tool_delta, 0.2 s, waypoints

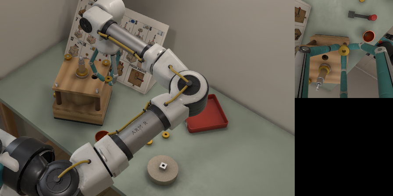R -66 1037 1029, -1 100 0, -55 -1 -84, 22, tips 0 -18 198, 16 9 198, -15 8 199. Camera 1272, 5 74 67, 100 -7 0

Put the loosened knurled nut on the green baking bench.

R563466539501501547485t500509497i487492495m513493495
